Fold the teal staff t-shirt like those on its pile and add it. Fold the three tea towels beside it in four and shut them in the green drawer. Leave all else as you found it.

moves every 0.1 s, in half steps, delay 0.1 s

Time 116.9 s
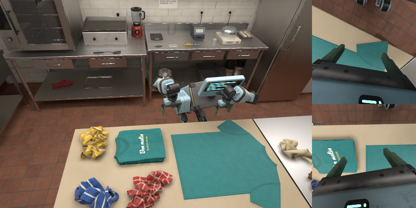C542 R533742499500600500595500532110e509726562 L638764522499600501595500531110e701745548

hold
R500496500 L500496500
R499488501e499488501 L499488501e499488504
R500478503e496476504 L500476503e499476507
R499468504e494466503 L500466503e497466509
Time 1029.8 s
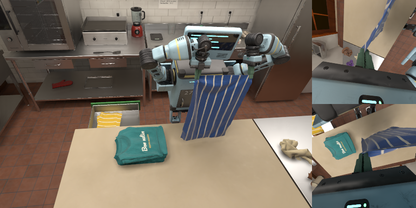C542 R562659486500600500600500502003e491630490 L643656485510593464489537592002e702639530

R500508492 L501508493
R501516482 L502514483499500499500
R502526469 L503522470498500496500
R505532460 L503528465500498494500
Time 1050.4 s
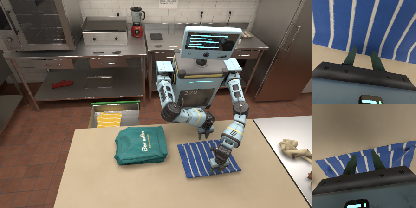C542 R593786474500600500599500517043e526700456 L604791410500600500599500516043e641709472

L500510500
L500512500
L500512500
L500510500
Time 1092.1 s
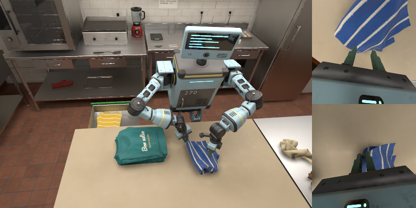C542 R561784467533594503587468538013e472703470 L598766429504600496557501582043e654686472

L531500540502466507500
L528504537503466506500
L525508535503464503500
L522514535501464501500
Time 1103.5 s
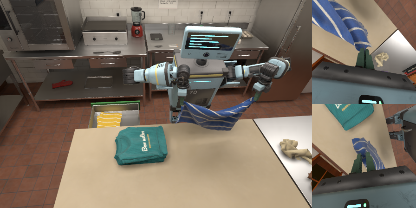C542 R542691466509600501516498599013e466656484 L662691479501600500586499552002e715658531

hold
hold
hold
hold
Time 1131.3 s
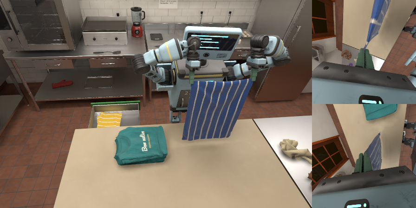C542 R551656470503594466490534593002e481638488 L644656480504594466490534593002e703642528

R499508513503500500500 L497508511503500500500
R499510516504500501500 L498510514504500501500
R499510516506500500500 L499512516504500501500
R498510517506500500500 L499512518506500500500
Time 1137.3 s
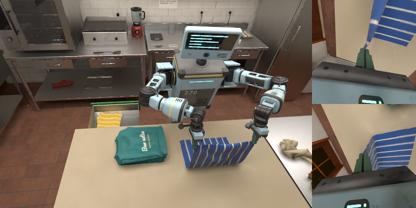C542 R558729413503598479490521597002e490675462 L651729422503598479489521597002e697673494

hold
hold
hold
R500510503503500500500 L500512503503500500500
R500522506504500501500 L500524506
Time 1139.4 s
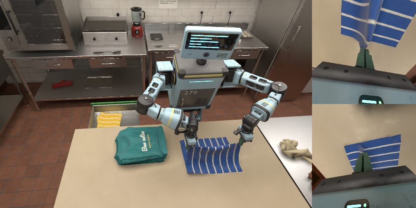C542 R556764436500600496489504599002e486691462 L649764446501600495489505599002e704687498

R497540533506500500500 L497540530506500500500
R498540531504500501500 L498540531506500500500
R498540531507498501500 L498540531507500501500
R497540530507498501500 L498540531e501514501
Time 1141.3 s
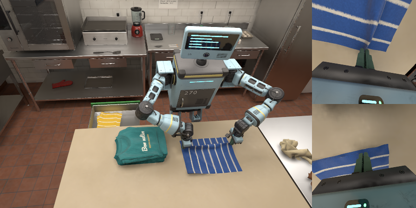C542 R554788455499600509489491599002e485705463 L647788465499600509489491599002e704699498

R499500510e501494499 L499500510
R499500510500500500510e501492499 L500500508500500500510
R500500508e500498500 L500500508
R499500507500500500510 L499500507500500500515
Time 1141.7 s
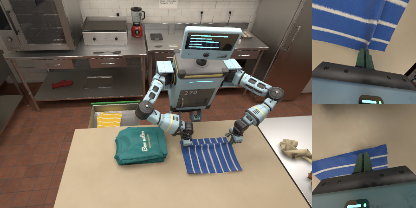C542 R554788457499600508490492599010e486704463 L647788467499600509489491599005e705699499

R499500507 L499500507
R499500510500500500509 L499500510500500500508
R499500510 L499500510
R500500508500500500507 L500500508500500500508
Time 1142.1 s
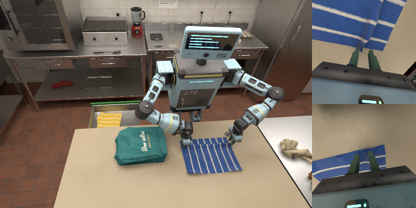C542 R554788458499600508490492599029e485704463 L647788468499600509489491599028e706699500

R500500508 L500500508
R499500510500500500508 L499500510500500500507
R497498509 L499498510
R497496509 L499496510
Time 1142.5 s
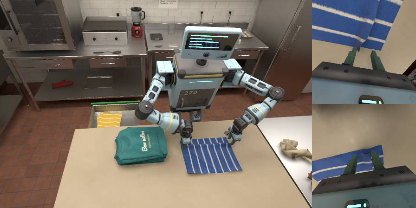C542 R554788460499600508490492599044e485704463 L646788470499600509489491599043e706699501

R500492508 L499492507
R500488508 L499488507
R499482510 L500482508
R497480509 L499480510
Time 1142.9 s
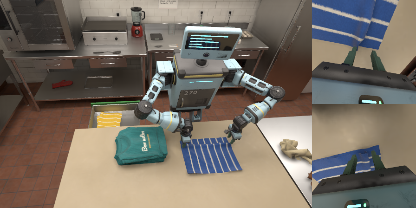C542 R554786462499600508490492599044e484703463 L646786472499600509489491599043e707698502

R499486504
hold
L500500500
hold
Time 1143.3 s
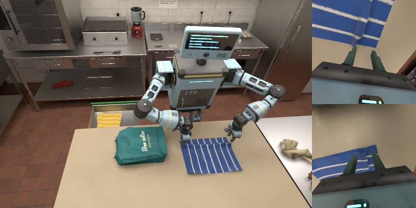C542 R553783464499600508490492599044e483702464 L646784474499600508489492599043e708697503

L500498500500502500500
R501500501500508500500 L499498501499508501500
R502498504500516500500 L497498503499516501500
R503498506499526501500 L496498504499526501500
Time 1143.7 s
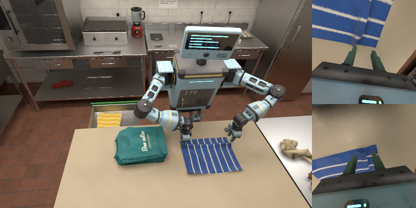C542 R554783464499600508492492599044e483702464 L646783474499600508492492599043e708697503

R504498507499534501500 L494496506499534501500e497490494
R504498510497536500500e501500499 L493496507499536501500e497490494
R504498510497536500500 L493498507497538503500e497494497
R504498510499536501500 L493498507497538503500
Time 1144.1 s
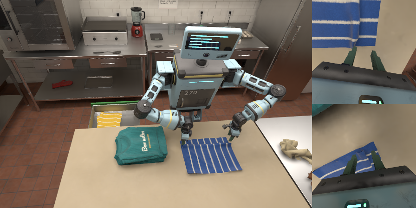C542 R554783465500600507516493599044e483703464 L645783475500600507515493599043e708696502

R504498510499536501500 L493498507497536500500
R504500510499536501500 L495500509497536500500
R503500508497538503500 L493500507497536503500
R503500508496536502500 L493500507497536503500
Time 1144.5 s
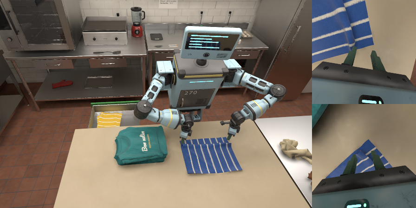C542 R555783467500600506542495590044e483704464 L643782477500600505543495590043e708695502

R504500510497536500500 L493500510499536501500
R503500511500538500500 L493500510499538501500
R503502511500538500500e503504500 L492502509499538501500
R504504510497536500500 L493504510497536500500
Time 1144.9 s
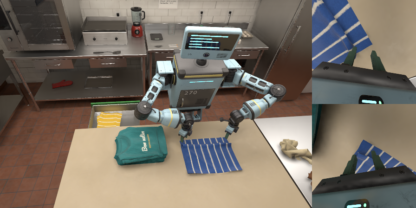C542 R556783470500600504566497575044e483706464 L642782479499600504567498574043e707695502

R506506511497536500500 L493506510497536500500e494494492
R505508513500536500500 L493508510500536500500
R503510511500536500500 L493510510500536500500
R503512511499538499500 L493512510497536500500
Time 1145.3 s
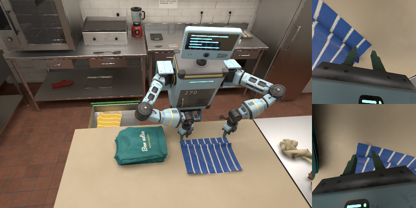C542 R557784472500600502585499553044e484709464 L640784481500600502585499553043e706694500

R505512513497538500500 L492512512497536500500
R505512513499536501500 L493512513499536501500
R506512511500534500500e506514503 L495514511499536501500
R503512508499528499500e503510503 L495512509500530500500
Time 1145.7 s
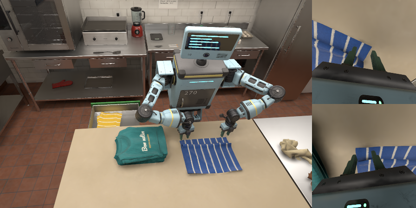C542 R558787475500600501596500527044e485713465 L639786484500600501596500527043e705695499

R502508507499520499500 L494508506500520500500
R500506506500510500500 L497506503500510500500e501510501
hold
hold
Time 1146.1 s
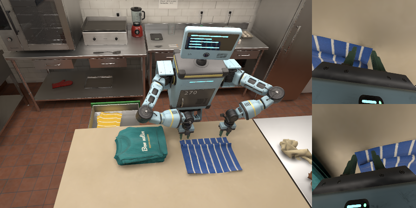C542 R558789476500600500599500511044e485715465 L638788485500600500599500510043e704696498

R500500500500500500500
R500502500 L500502500
R497512503 L500512503499498499500
R494520506500502500500 L500520506
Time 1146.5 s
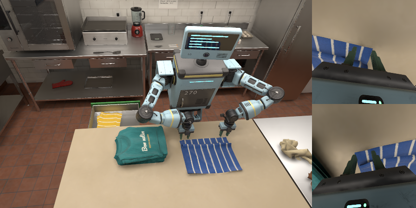C542 R559789476500600500599500511044e485715465 L638789485500600500599500511043e704697498

R496516504 L500516506
hold
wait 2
R500502500 L500502500
R500506500 L500506500
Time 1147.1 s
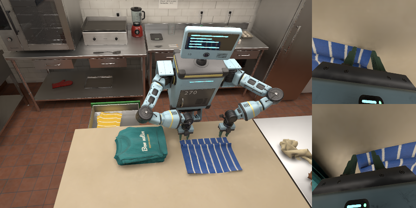C542 R558792477500600500599500510044e485717466 L638792486500600500599500511043e704699498

R500510500 L500510500
R500512500 L501512499
R500512500500498500500 L501512499
R501510499 L500510500
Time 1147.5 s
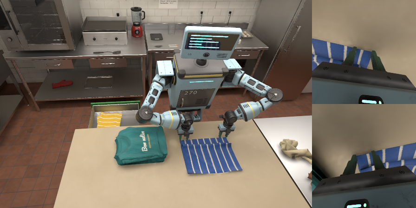C542 R558794477500600500599500510044e485718466 L638794486500600500599500511043e704700498

R501510501 L500510500
R501510501 L500512500
R500508500 L500508500
R500500500 L500498500
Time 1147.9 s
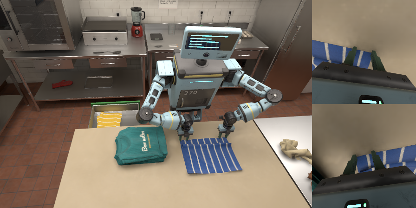C542 R558796477500600500599500511044e486719467 L638796486500600500599500511043e703701497

hold
hold
hold
hold
hold
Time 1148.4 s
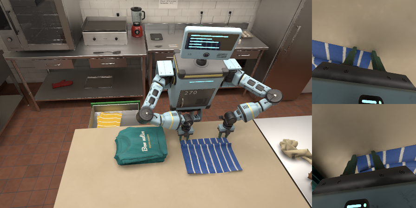C542 R558795477500600500599500511044e486719466 L638795486500600500599500511043e703701497

L500502500
R500504500 L500504500
L500506500
L500508500
R500506500
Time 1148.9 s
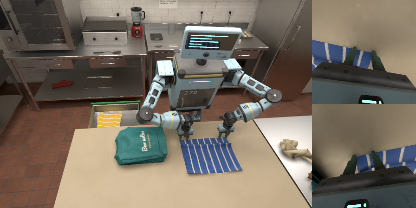C542 R558796477500600500599500511044e486719467 L638796486500600500599500511043e703701497

hold
L500506500
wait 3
R500504500501500499493 L500504500500500500493
R503504500 L497504500
R503504500500500500495 L497506500500500500497
R504506501 L497506500
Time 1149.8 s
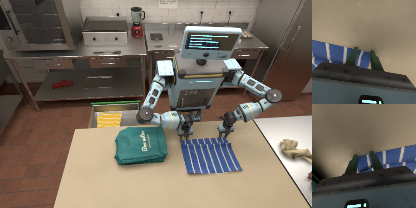C542 R558796477500600500599500511037e486719467 L638796486500600499599500511036e703702497

R506504500500500500496 L497506500500500500494
R506506500 L494506500
R506506500501500499495 L494506500501500501496
R507504501 L494506500
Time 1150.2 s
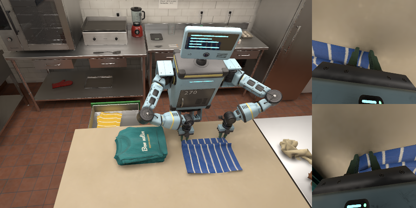C542 R559796477500600500599500511030e487720466 L637796486500600499599500511029e702702497

R507506501500500500496 L496506499501500499495
L494506500
R504506501500500500494 L494506500500500500495
R506504500
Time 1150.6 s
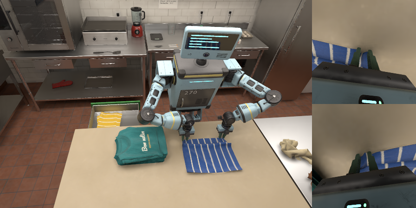C542 R560796477500600500599500511022e488720466 L636796485501600500599500511021e701702496

R506506500501500499497 L496506502501500501496
R506506500 L494506500
R506506503500500500493 L493506499500500500494
R510506501500500500493 L490506499500500500494
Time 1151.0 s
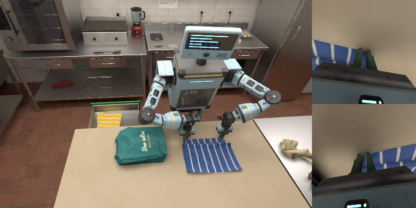C542 R561796477500600500599500511013e489720466 L635796485500600500599500511013e701702495

R510506501 L492506500500500500495
R507504501
hold
R501506501501500501495
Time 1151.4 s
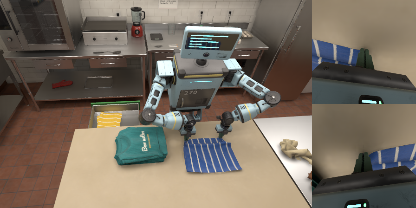C542 R563796478500600500599500511004e490721465 L633796485500600499599500511002e700703494

hold
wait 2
L499508501
hold
R500506500501500499500
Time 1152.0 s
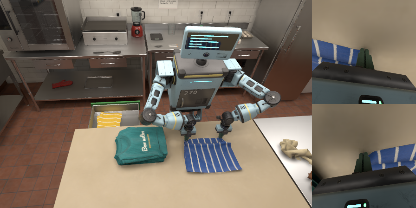C542 R563796478499600500599501511002e491721465 L633796485500600499599500511002e700703494

hold
hold
hold
R499492499 L500492500503500500500
R498474496500500500500 L501476496
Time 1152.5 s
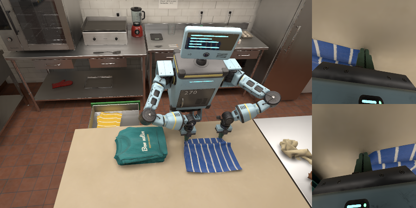C542 R563796478500600500599500511002e490721465 L633796485500600499599500511002e700703494

R500452492 L501454490
R500438489 L503438491
R500434489 L504434490503500500500
R500436486e496458490 L504434487
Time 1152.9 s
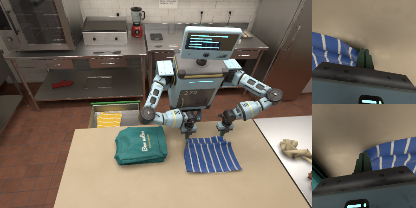C542 R563786476500600500599500511002e489716464 L633786483500600500599500511002e702697495

R500436483e497456492 L504434484
R500436483e496458493 L504436482
R501436482 L504436479
R501436479 L504436479e503460508
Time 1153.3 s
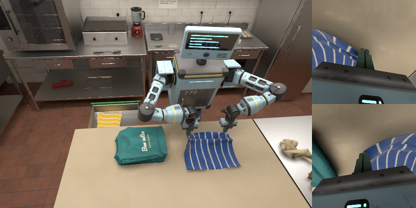C542 R563771472500600500599500511002e488707462 L634771480500600501599500511002e704688498

R501436476 L505436477e502460510
R501438473 L505438474e502464510
R502438474 L505438474
R501438476 L505438474
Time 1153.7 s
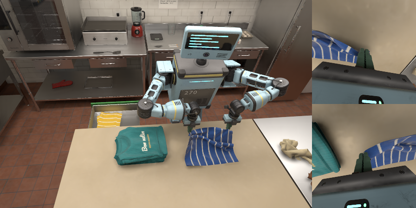C542 R563757467501600500599499511002e487698462 L635757475500600501599500511002e705680500

R501436476499500501500 L504438476
R501436476 L505438477
R502438477 L505436477
R504436479 L504436479e494468506
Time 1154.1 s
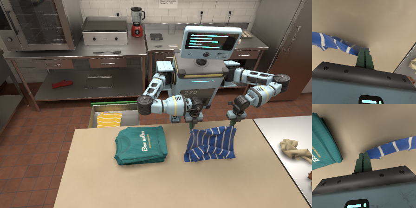C542 R563742462500600500599500511002e487690461 L636743469500600501599500511002e705674502

R501436482 L501436482
R501434484 L502434483
R501434487 L502434486
R501434490 L503434491
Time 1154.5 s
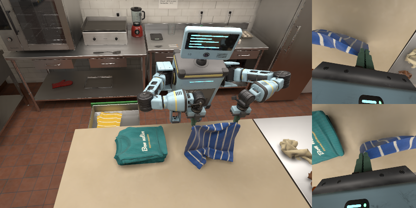C542 R564728458500600500599500511002e488683461 L637728465499600501599500511002e703667503

R500434494e507458504 L501434496e490468510
R500432497e507454507 L500432497
R500432500e507444513 L500432500
R500432500e505442515 L500432500
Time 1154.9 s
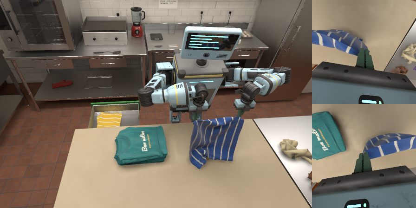C542 R564713456500600500599500511002e490675462 L637713464499600501599501511002e702661505

R500434503501502501500e507446515 L500434500
R500434503e503444520 L500434500
R499430501e505440524 L501430501
R497434503e505442527 L500432503
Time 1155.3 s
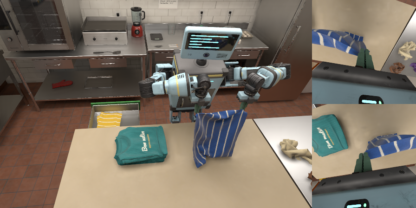C542 R564697457500600500599500511002e491661466 L637697463499600501599501511002e700655507

R499432504e508450524 L499432504
R499432504e511452524 L500434506
R500434506e511450529 L500432506e490482504
R499432507499500501500e512454528 L500432506e482476502
